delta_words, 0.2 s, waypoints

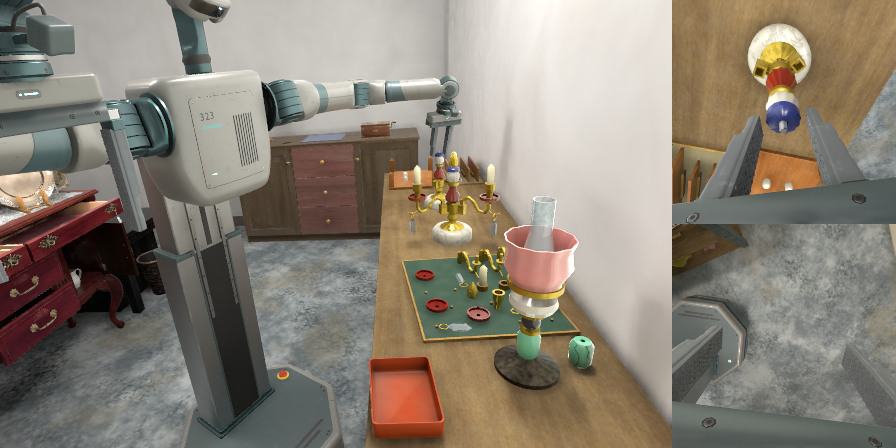R -297 152 392, 0 100 0, -61 0 -79, 128. L 386 368 1607, -7 97 23, -95 0 -30, 47. Base. Camera 594, -3 37 93, 100 9 0

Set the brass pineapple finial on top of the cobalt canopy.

R right 0 tipaway 0 L right 1 up 19 near 3 tipaway 0 B500500499
